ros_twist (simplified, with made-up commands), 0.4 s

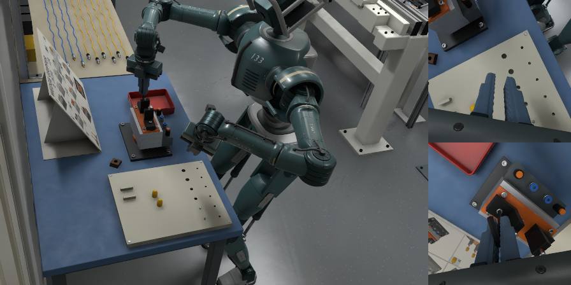R 449 -94 169, 0 0 -100, -78 63 0, 5. L 369 220 156, 0 -48 -88, -77 57 -31, 14. Base. Camera 821 1250 1155, -34 -68 -65, -93 34 13

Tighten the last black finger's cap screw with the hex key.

right_twist: {linear: {x: 0.002, y: -0.001, z: 0.000}, angular: {x: 0.00, y: 0.01, z: -2.08}}
right_gripper: {position: 0.000}
left_twist: {linear: {x: 0.000, y: 0.000, z: 0.000}, angular: {x: 0.00, y: 0.00, z: 0.00}}
left_gripper: {position: 0.014}
cmd_vel: {linear: {x: 0.000, y: 0.000}, angular: {z: 0.000}}
